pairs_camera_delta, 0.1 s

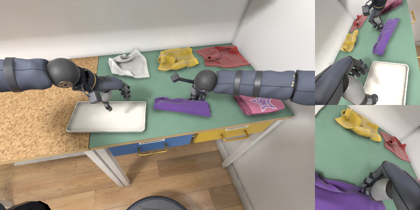R 166 -36 700, -1 62 78, 26 -75 60, 0, tips 14 40 125, 21 49 125, 4 48 126, -13 47 122, -27 49 110. L -147 -10 570, 1 61 79, -71 56 -42, 60, tips 14 -10 125, 21 -84 126, 4 -84 126, -12 -85 122, -27 -87 109. Base. Head 5 52. Camera 1345, 0 -62 -79

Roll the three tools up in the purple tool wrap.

R: position x=+0 y=-2 z=+0 rotation rx=-1.0 ry=-0.2 rz=+0.2 thumb thumb_x=+3 thumb_y=+23 thumb_z=-9 index index_x=-1 index_y=-12 index_z=-5 middle middle_x=+0 middle_y=-6 middle_z=-4 ring ring_x=+0 ring_y=+0 ring_z=+0 little little_x=+0 little_y=+0 little_z=+0 | L: position x=+0 y=+0 z=+0 rotation rx=-0.1 ry=+0.1 rz=+0.1 grip=+1 thumb thumb_x=+0 thumb_y=+1 thumb_z=+0 middle middle_x=+0 middle_y=+0 middle_z=+0 little little_x=+0 little_y=+0 little_z=+0 | base forward=+0 left=+0 turn_left=+0.0
